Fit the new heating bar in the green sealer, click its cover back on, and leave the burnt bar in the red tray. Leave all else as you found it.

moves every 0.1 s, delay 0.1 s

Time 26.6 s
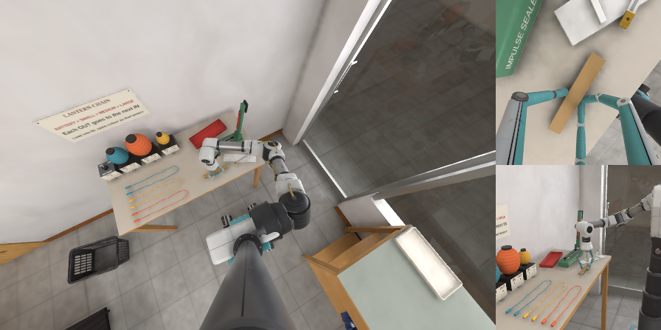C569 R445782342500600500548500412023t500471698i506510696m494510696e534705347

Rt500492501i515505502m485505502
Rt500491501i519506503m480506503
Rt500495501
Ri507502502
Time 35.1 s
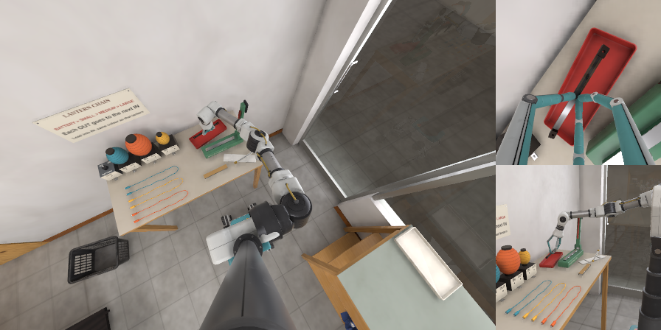C570 R424769419478594526560534427002t500487697i503503699m497503699e514686351

R500502498i461476474m539476474
Rt500532486i460476473m540476473
Rt500532485i459475472m541475472
Rt500533485i458474471m542474471
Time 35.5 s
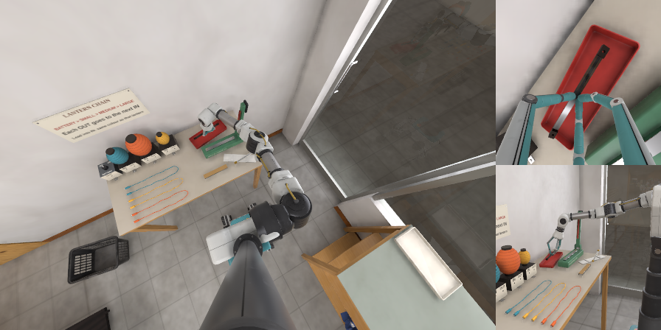C570 R424771419478594526560534428002t500487697i503503699m497503699e514687350

Rt500534484i457474470m543474470
Rt500535483i456473468m544473468
Rt500536483i455472467m545472467
R500497498t500537482i454471466m546471466
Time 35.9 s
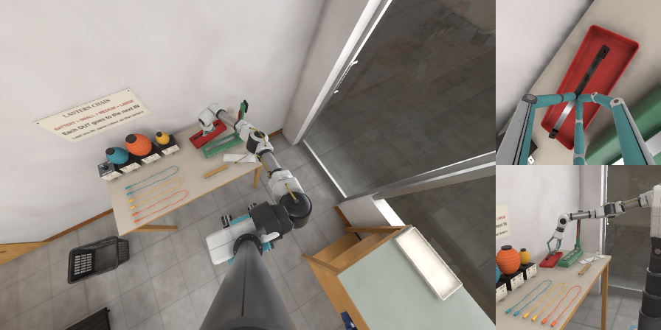C570 R424771419478594526560534428002t500487697i503504699m497504699e514687350

Ri453471465m547471465
Rt500538481i452470463m548470463
Rt500539481
hold
hold
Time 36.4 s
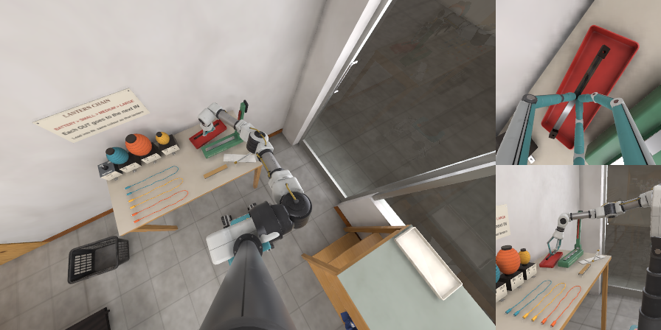C570 R424771419478594526560534428002t500488697i503504699m497504699e514687350

R500501500
R500503502500499500500
R500509503500497500500
R500514503
R501517502501498500500
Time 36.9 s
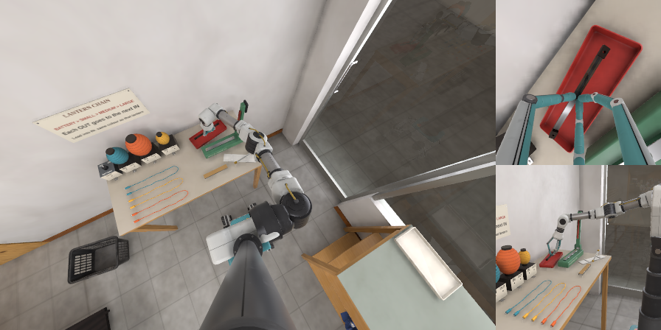C570 R424773420477594526561534429002t500488697i503504699m497504699e512687350

R501516501501499500500
R501513499
R500509499
R500506499
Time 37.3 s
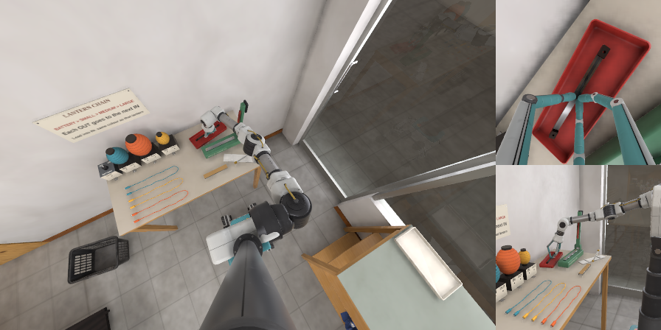C570 R424779421477594526562534430002t500488697i503504699m497504699e510689348

R500504498
hold
hold
hold
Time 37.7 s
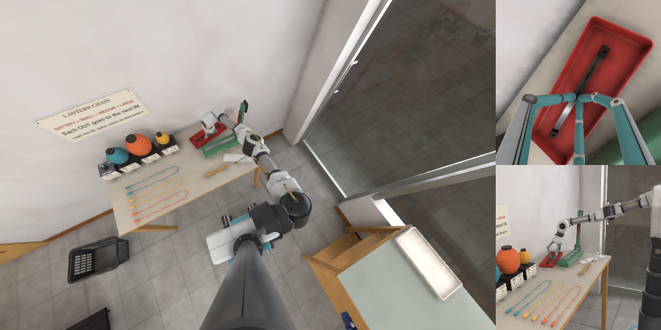C570 R424781421477594526562535430002t500488697i503504699m497504699e509690347

Rt500538481i452470464m548470464
Rt500527488i465478476m535478476
Rt500506498i494494494m506494494
Rt500490502i515507500m485507500
Rt500487503i517508501m482508501
Rt500486503
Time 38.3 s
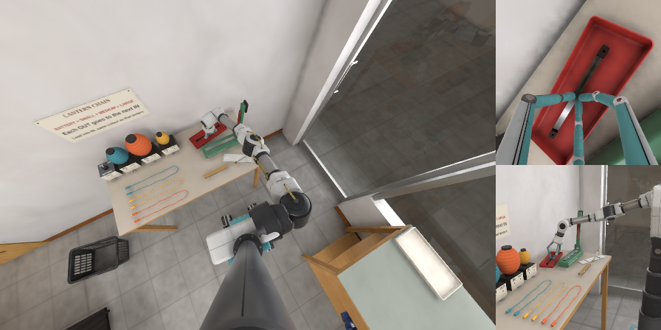C570 R424781421477594526562535430023t500479699i514509698m486509698e509690347

Rt500495501
Rt500501500i504502501m497502501
Ri503502501m498502501
R500496499t500501500i503502501m498502501
R500492499i503503501m498502501
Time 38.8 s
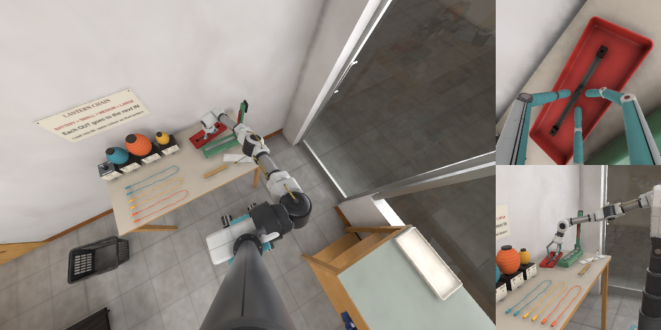C570 R424780421477594526562535430034t500476700i520511699m480511699e509690347

R500483498
R500473497i499500500m501500500
R503460495499500499500
R507453491
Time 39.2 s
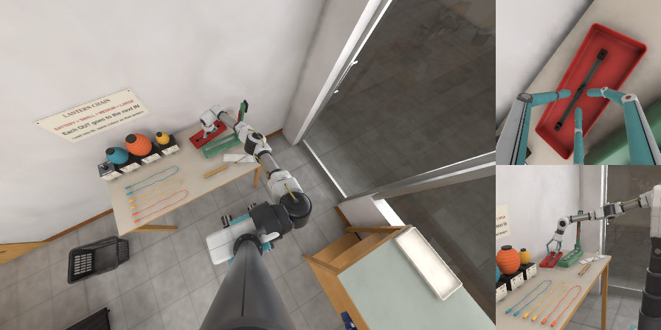C570 R424774421477594526562535430037t500476700i522513700m478513700e511688349

R517457479498501498500e534492514
R527469465497502496500e544500511
R536483455496502495500
R539492451496502495500
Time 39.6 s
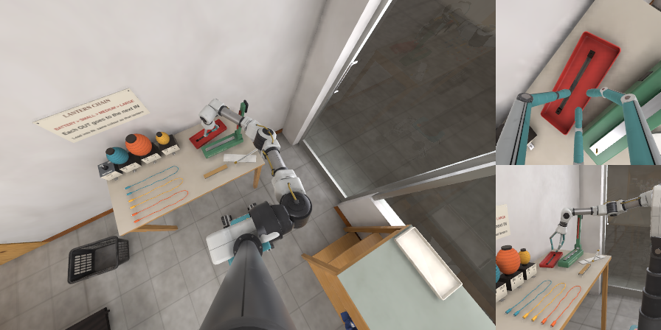C570 R431761413480595524562531428036t500476700i521513700m479513700e523685354

R540498450495502494500
R539499450494503494500
R539500450494503493500
R539500450494503493500
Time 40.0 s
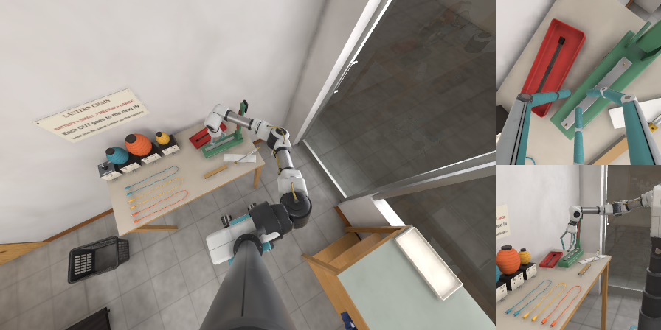C570 R446760395487597520562524425036t500476700i521513700m479513700e540687356

R540500451494503493500
R543500454494503493500
R548500462494503493500
R554499472494502493500
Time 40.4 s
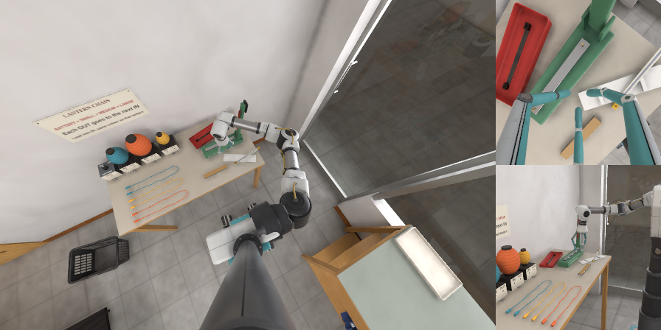C570 R465760377497599514560513421036t500476700i521513700m479513700e555688355

R558499485495502494500
R560500494495502494500
R560503500496502495500
R556508501496502495500
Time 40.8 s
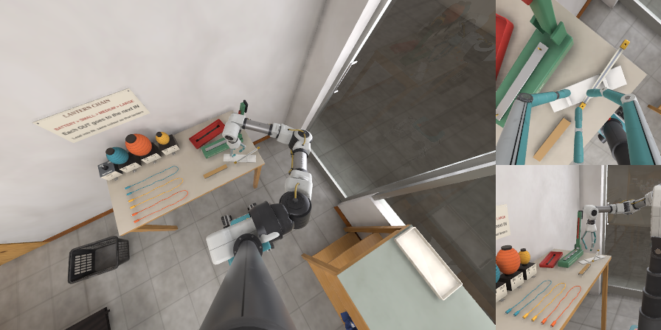C570 R484760374503600509559505419036t500476700i521513700m479513700e567687353

R544516501
R529524500
R514523499499501498500
R505517499
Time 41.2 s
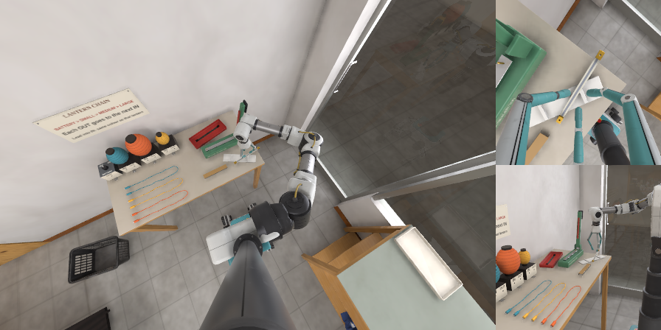C570 R499767374507600506558501418036t500476700i521513700m479513700e579687349

R500509499
hold
hold
hold
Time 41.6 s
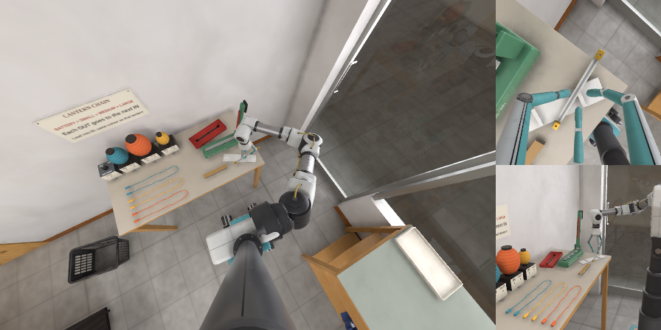C570 R500771375508600505557500418036t500476700i521513700m479513700e579688349

hold
hold
R499498499
hold
hold
R499499499
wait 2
R500501499t500506500i495497500m505497500
R500502499498500500500
R500505499496500499500t500505500i495497500m504497500
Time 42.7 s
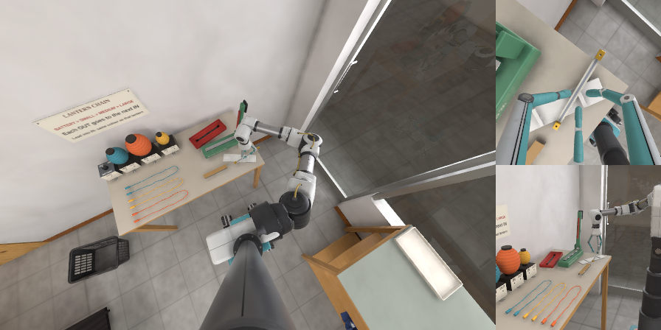C570 R500771375508600505557499418027t500480700i517511700m483510700e579688349

R499507499494500498500t500508498i490494497m509494497
R499509500494501497500t500501500i499499500m501499500
R500510500495501498500
R500510499
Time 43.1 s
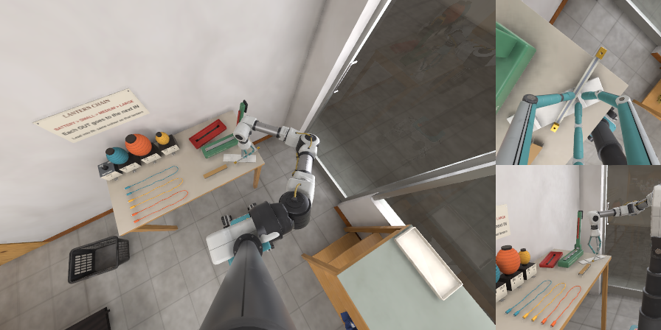C570 R500775375511599497556492418020t500483699i514508699m486508699e576690349

R500509498
R499507498t500499500
R500506499
R500504499
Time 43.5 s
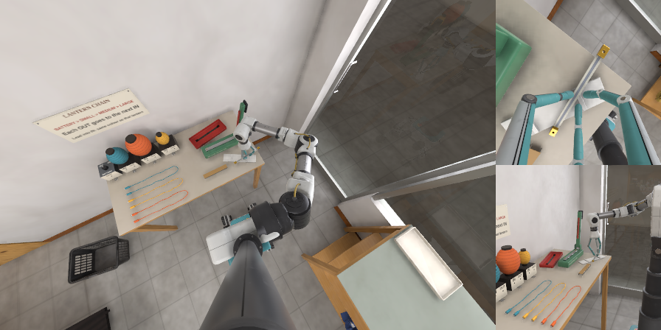C570 R500778374511599497556491418022t500482700i515509700m485509700e575691349

R500502499
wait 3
Rm499500500
R500500499
hold
hold
Rt500503500i497498500m501499500
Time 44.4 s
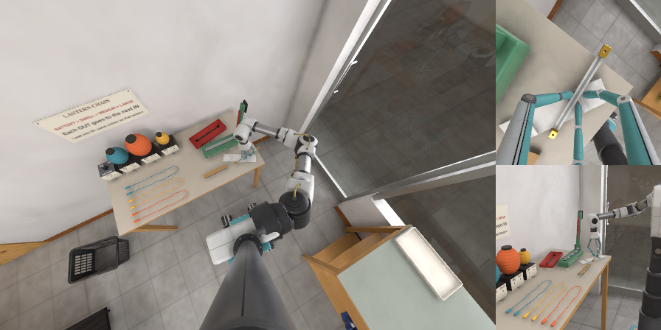C570 R500779375511599497556491418023t500482700i515509700m485509699e575692349

Rt500505500i495497500m504498500
Rt500505500
Rt500500499i495497500
Ri495497499m504497500
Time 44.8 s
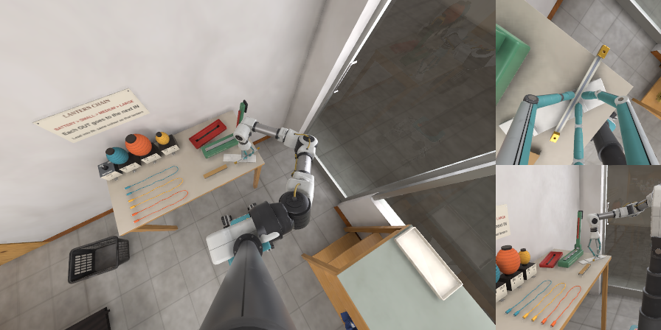C570 R500779375511599497556491418016t500485700i511507700m487508699e575692349

Ri495496499
Rt500499500i495496499m504497500
Ri496497500m504497500
R500500499t500499500i501500500
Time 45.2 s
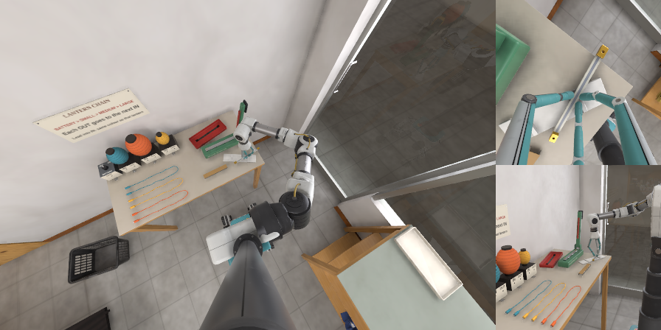C569 R500779375511599497556491418011t500483699i506504700m491506699e575692349

Rm504497500
Rm504497500
Rm504497500
Rm504497500
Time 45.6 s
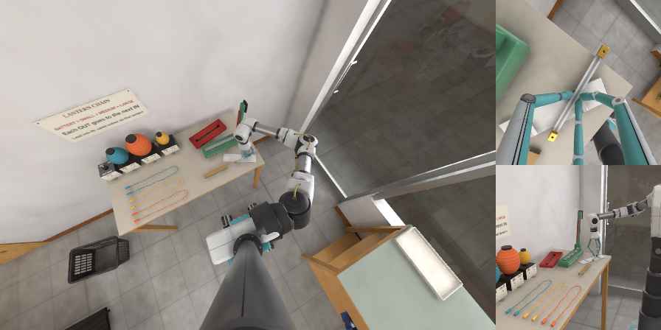C569 R500779375511599497556491418010t500482699i507505700m494504699e575692349

Rt500505498i493496497m506496497
Rt500507498i491494496m507495496
R500499499i491495497
R500497499t500505499i491495497m508495496
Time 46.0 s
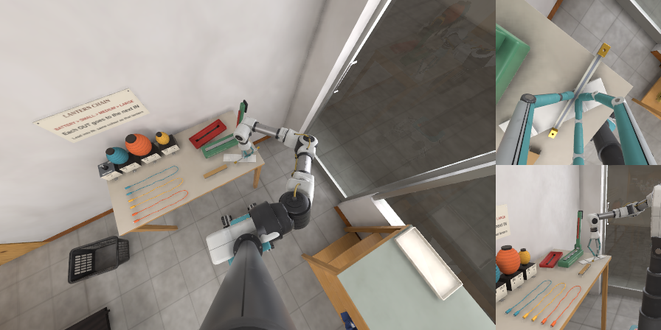C569 R500779375511599497556491418004t500486698i505503698m496502699e575692349

R500494499t500505499i490495496m510494496
R500491499t500507498i489494495m511494495
R499484499t500508498i488494495m512493495
R499478498t500509497i487493494m514493494
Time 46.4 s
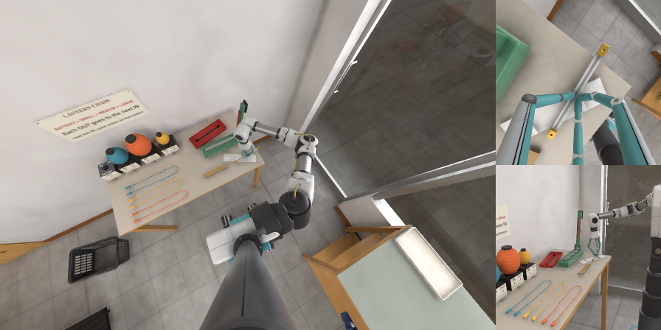C570 R500777374511599497556491418003t500485698i505502698m496502698e576691349

R497467498t500510496i485492493m515492493
R494460497t500511496i484492492m516491492
R480458495500501501500t500512496i483491492m517490492
R465464491501502502500t500513496i482490491m519489491
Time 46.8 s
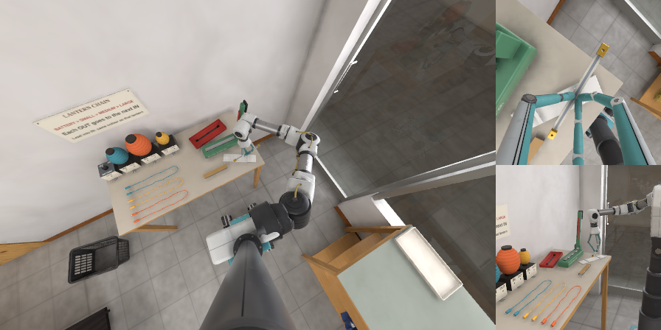C570 R499765374511599497556491418003t500486698i504502698m496502698e575686351

R451476489501502503500
R444488491501503503500
R443496500501503503500
R444498510501503504500
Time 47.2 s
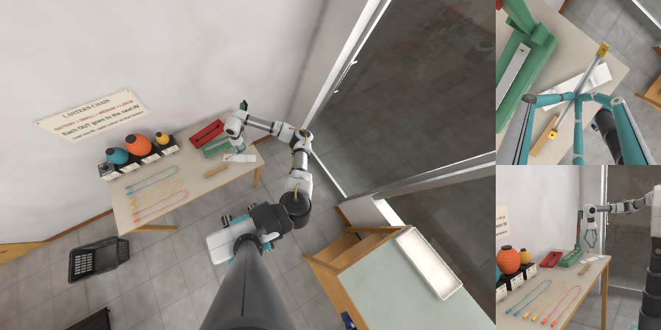C570 R484758371508600498554494416003t500486698i504502698m496502699e565686354

R448499524502503504500
R453498533502503504500
R458499539502503504500
R462501538502502503500
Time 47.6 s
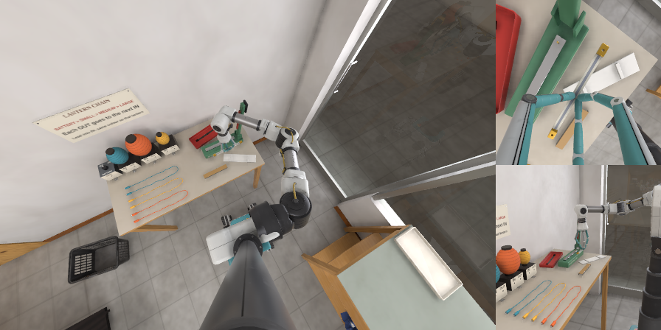C570 R465758378503600498551497414003t500486698i504502698m496502699e549687356

R468506532502502503500
R475511524
R485513515
R493511507
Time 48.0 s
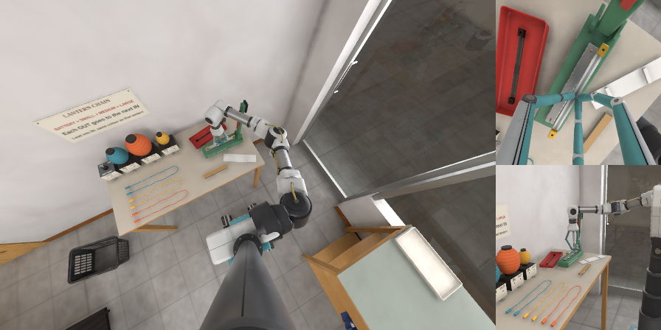C570 R452761391500600499549499413003t500486698i504502698m496502699e533686356

hold
hold
hold
R499501497501500499500
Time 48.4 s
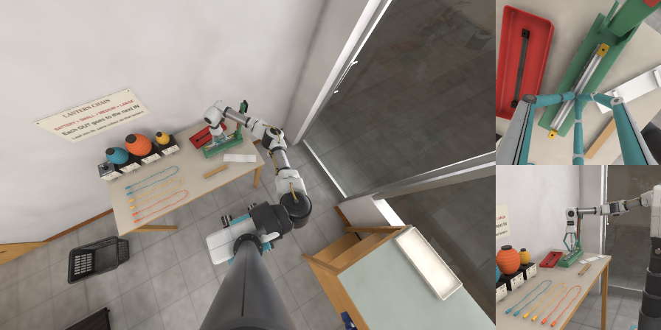C570 R451763393500600500549500413003t500486698i504502698m496502699e533686355

R498503497502501498500
R498504497
R499503498
R500503498500500499500
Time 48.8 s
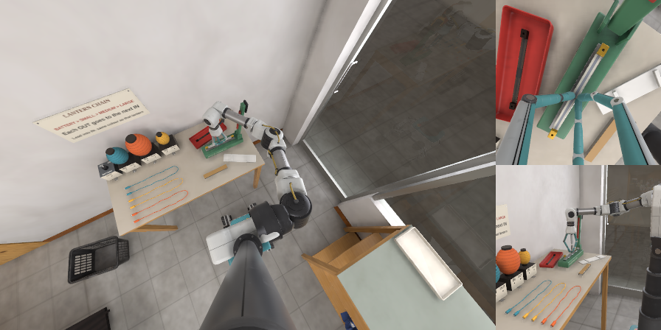C570 R451764392501600501548501412003t500486698i504502698m496502699e532686355

R500503498
R499503498
R499503499
R499503499
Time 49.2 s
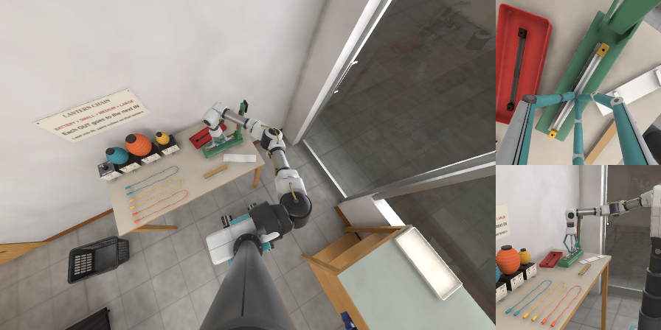C570 R451766392502600501548500412003t500486698i504502698m496502699e531687355

R499503499
R499503498
R500503498
R500503498
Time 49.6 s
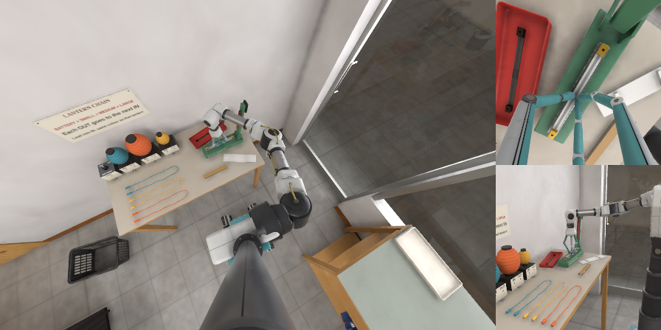C570 R451768392502600501548500412003t500486698i504502698m496502699e531688355

R500503499
hold
hold
Rm518490491
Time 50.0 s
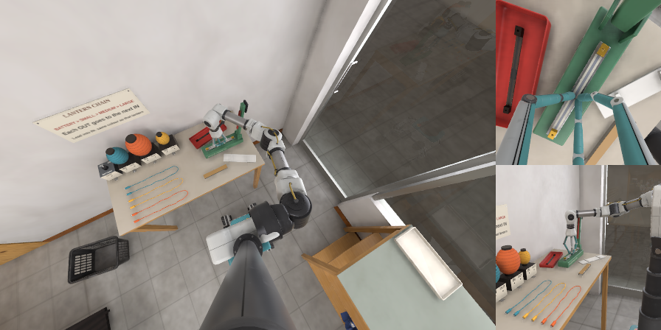C570 R451769392502600501548500412003t500486698i504502698m496502698e531688355

Rt500505498i492496495m508495495
Rt500492501i510506500m489506500
Rt500482501i523514501m476514501
Rt500480502i523514502m476514502
Rt500487501m485509501
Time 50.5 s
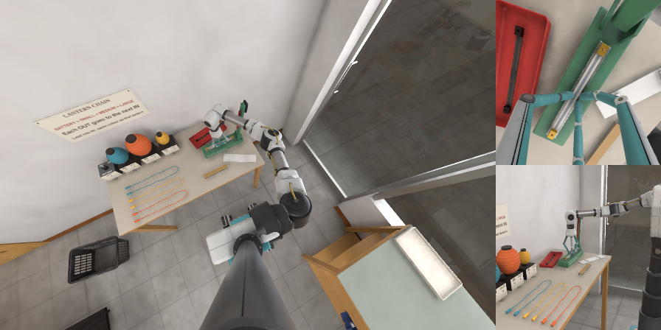C570 R451769392502600501548500412036t500473699i520511699m480511699e531688355

Rt500497500
hold
R499498498t500501500
R499495498
R499492498
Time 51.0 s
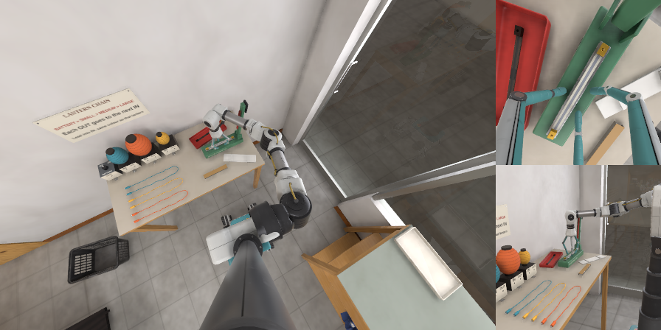C570 R451769392502600501548500412054t500466699i528516699m471516699e531688354

R499484494
R498478487
R496478471
R494483455
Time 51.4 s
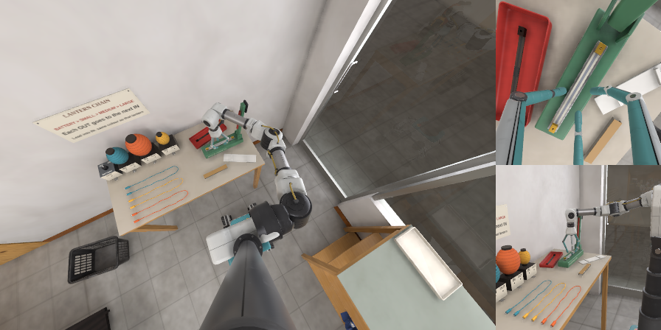C570 R451764390502600501548500412054t500466699i528516699m471516699e532687355

R493491443500500501500
R492496437
R492499434499500501500
R491500434
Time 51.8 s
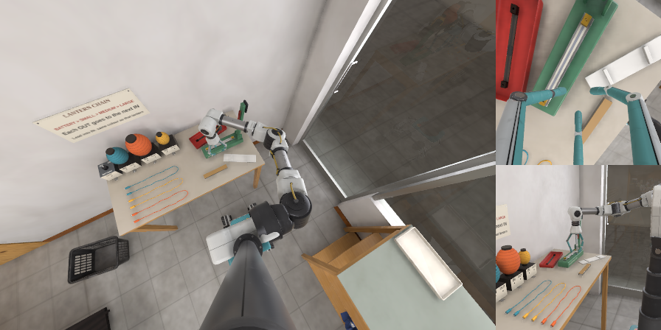C570 R448760370501600502548502412054t500466699i528516699m471516699e536689355

R491505436
R491511441499499500500
R494521456
R496528471
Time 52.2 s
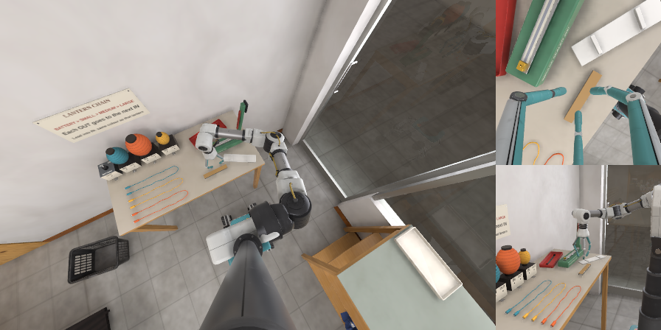C570 R446762350500600502548501413054t500466699i528516699m471516699e535693353

R498526486499500500500
R499519494
R500509498
R500504499
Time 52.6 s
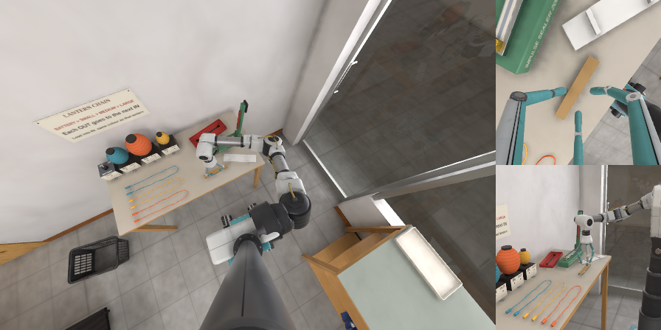C569 R445771343500600501549500413054t500466699i528516699m471516699e534698351

hold
hold
hold
R499502499
R498506499
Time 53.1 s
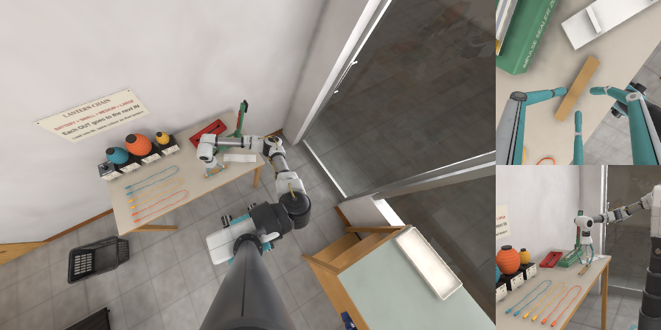C569 R445772343500600500549500413054t500466699i528516699m471516699e534699351

R498511500
R498514500
R499514500
R499513499500500501500
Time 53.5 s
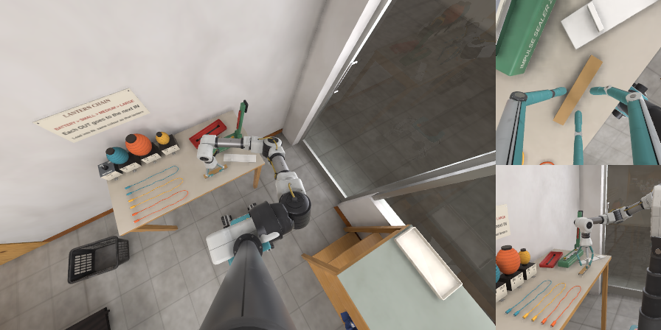C569 R445777343500600500549500413054t500466699i528516699m471516699e533701350

R500511498
R500509498
R500507499
R499505499
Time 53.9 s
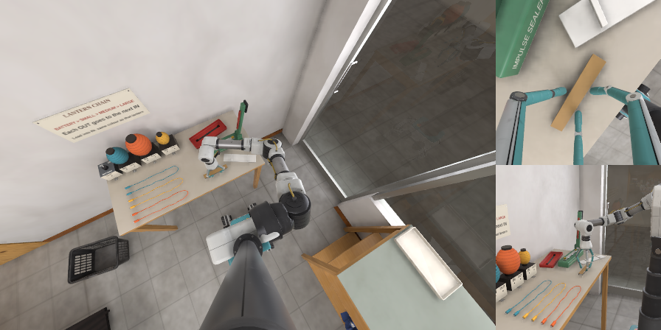C569 R445781343499600500549500413054t500466699i528516699m471516699e534702349

hold
hold
hold
Rt500502500i498499500m502499500
Rt500508500i494496500m507496500
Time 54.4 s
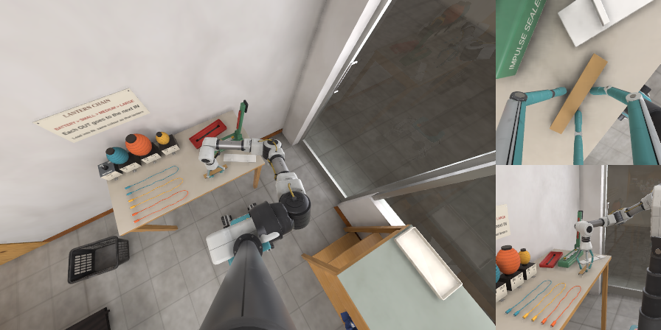C569 R445782343499600500549500413053t500466699i528516699m471516699e534703348

Rt500511500i490494500m510494500
Rt500511500i490494500m510494500
Rt500505498i494496498m507496498
Rt500520492i477485490m524485489
